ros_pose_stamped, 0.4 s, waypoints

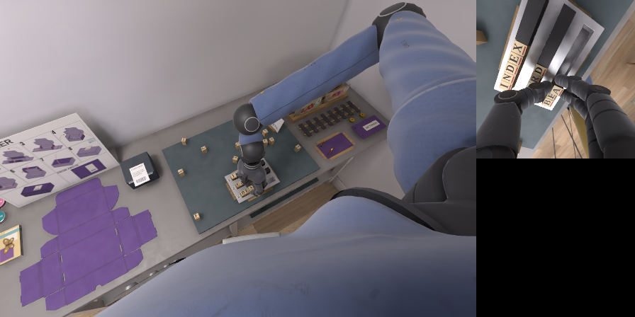R 421 -186 64, -8 -1 -100, -83 -56 7, 7, tips 0 -17 176, 15 8 177, -15 18 179. Head -19 60. Camera 119 -28 897, 46 -16 -87, -33 -95 0
pose: {position: {x: 0.4214, y: -0.1863, z: 0.0637}, orientation: {x: 0.883, y: -0.468, z: -0.030, w: 0.024}}
gripper: {position: 0.0073}
thumb: {thumb_x: 0.0000, thumb_y: -0.0168, thumb_z: 0.1762}
index: {index_x: 0.0152, index_y: 0.0075, index_z: 0.1765}
middle: {middle_x: -0.0152, middle_y: 0.0184, middle_z: 0.1789}
head: {pan: -0.331, tilt: 1.055}

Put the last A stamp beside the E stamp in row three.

pose: {position: {x: 0.4206, y: -0.1859, z: 0.0613}, orientation: {x: 0.883, y: -0.468, z: -0.030, w: 0.024}}
gripper: {position: 0.0000}
thumb: {thumb_x: 0.0000, thumb_y: -0.0131, thumb_z: 0.1750}
index: {index_x: 0.0152, index_y: 0.0079, index_z: 0.1772}
middle: {middle_x: -0.0152, middle_y: 0.0114, middle_z: 0.1759}
head: {pan: -0.331, tilt: 1.052}
